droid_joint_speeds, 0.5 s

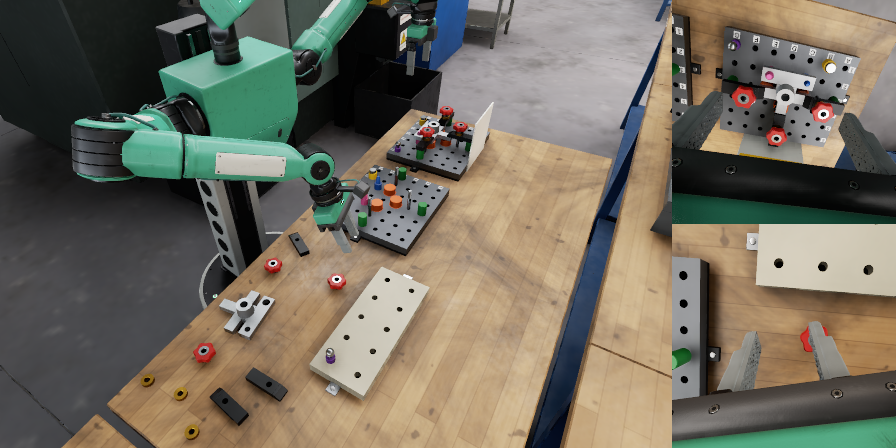R joints 123 37 -124 109 -82 56 43, 613 -153 133, 32 14 -94, 39 -92 -1, 46. L joints 12 114 10 117 122 -98 39, 386 453 286, 0 -1 -100, -18 98 -1, 110. Torso joints 568. Base. Camera 1070 -683 824, -50 54 -67, 75 66 -4

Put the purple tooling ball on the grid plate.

[-0.16, 0.05, 0.02, -0.70, 0.43, 0.51, -0.75, 0.58, 0.00, 0.00, 0.00, 0.00, 0.00, 0.00, 0.00, 0.00, 0.000, 0.000, 0.000, 0.000]
